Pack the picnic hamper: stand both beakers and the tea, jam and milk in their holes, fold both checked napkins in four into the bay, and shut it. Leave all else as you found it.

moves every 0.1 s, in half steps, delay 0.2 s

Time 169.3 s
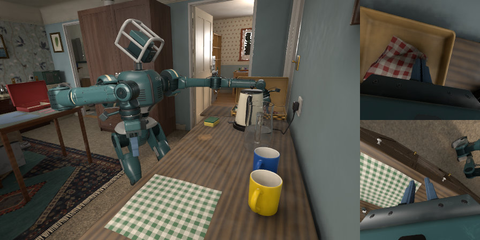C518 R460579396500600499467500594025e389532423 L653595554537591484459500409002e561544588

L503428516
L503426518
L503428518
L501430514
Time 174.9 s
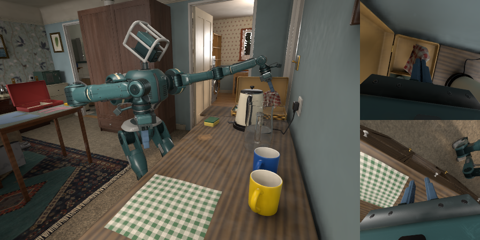C518 R467579412500600499467501594025e397532438 L653559561537591484459501409002e568531603

L490500479 B496510500
L491498485 B497508500
L495500486 B497506499
L497500492 B498505499
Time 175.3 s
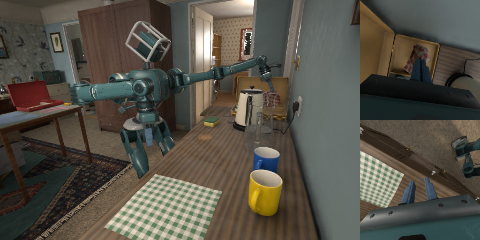C518 R469579416500600499467501594025e399532443 L653559561537591484459501409002e571531607

L498500496
hold
hold
hold
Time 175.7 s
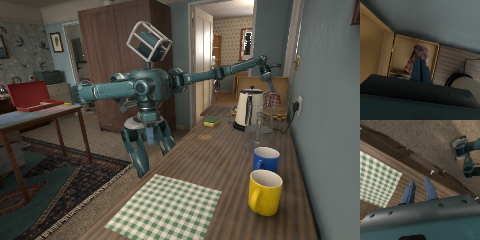C518 R469579417500600499467501594025e399532444 L653559561537591484459501409002e571531608

hold
hold
hold
hold
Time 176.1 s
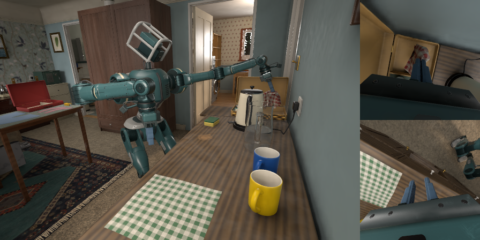C518 R469579417500600499467501594025e399532444 L653559561537591484459501409002e571531607

hold
hold
hold
hold
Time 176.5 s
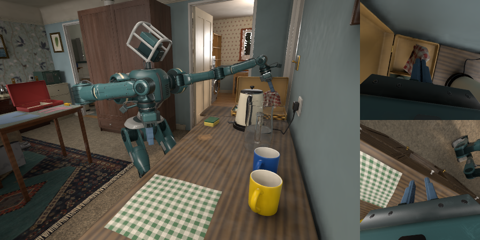C518 R469579417500600499467501594025e399532444 L653559561537591484459501409002e571531608

hold
hold
L493498462496500504500
L485496427490498507500
L477496407487498509500
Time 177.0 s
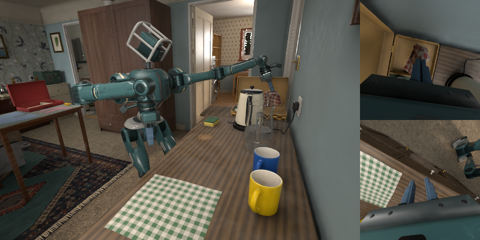C518 R469579417500600499467501594025e399532444 L653559561537591484459500409002e571531606

L476502411483500509500
L472510420479500510500
L473522432480500507500
L485540461
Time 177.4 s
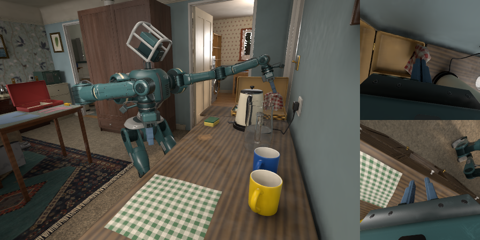C518 R469579417500600499467501595025e399532444 L648559542531591474460488409002e572531597

L500554494500500500500
L512554527506500498500
L521544547510500497500
L528534562514502497500
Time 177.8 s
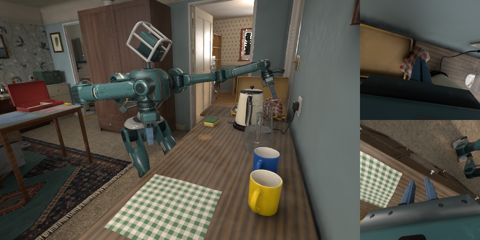C518 R469579417500600499467500594025e399532444 L646567536529591470461483410002e573536599

L531528568516500497500e497498514
L531528572514500495500
L529530570514500495500
L529536564514500497500
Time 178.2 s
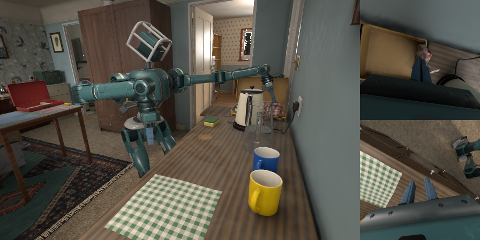C518 R469579417500600499467501594025e399531444 L652574549531592478460492409002e572537602

L526538558512500497500
L524540554510500497500
L522540553510500497500
L519538543508500497500
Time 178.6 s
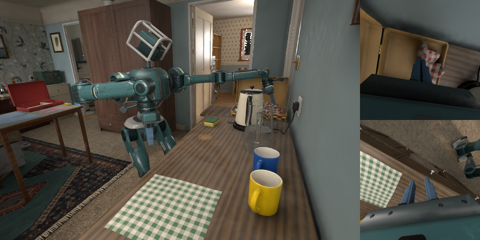C518 R469579417500600500467500594025e399531444 L658582562534593486459501409002e572540604

L514538533506500500500
L512538527506500500500
L510538523
L510538523504500500500
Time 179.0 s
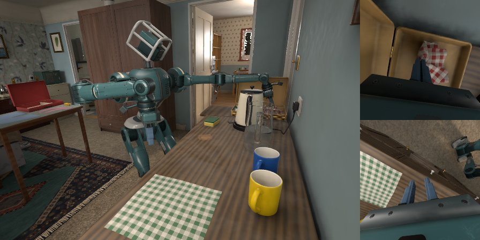C518 R469579417500600499467501594025e399531444 L661590570534593491460506409002e572542603

L510534521
L505522512502500500500
L500510506
hold
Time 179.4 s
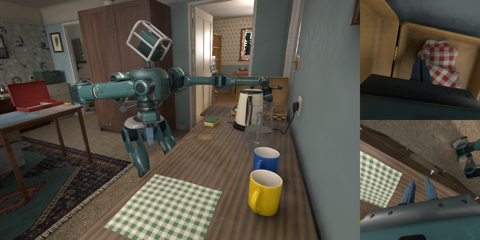C518 R469579417500600499467501595025e399531444 L663597575535594493459508409002e572545601

hold
L500504502502498502522
hold
hold
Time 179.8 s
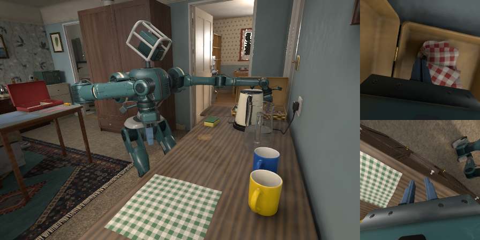C518 R469579417500600499467501594025e399531444 L663598575535594493460508409002e572545601

hold
hold
hold
hold
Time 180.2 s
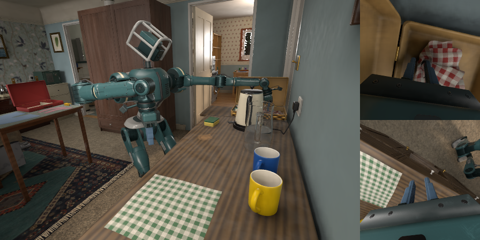C518 R469579417500600499467501594025e399531444 L663598575534594494460509409024e572545600

hold
L500484496
L500450494
L495426484498500502500
L490424469494500504500
L485434451493500509500
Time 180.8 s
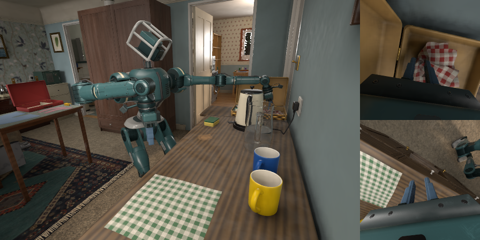C518 R469579417500600499467501594025e399531444 L663589574534594494460508409024e573541600

L482440443493500511500
L485452453495500508500
L492474476
hold
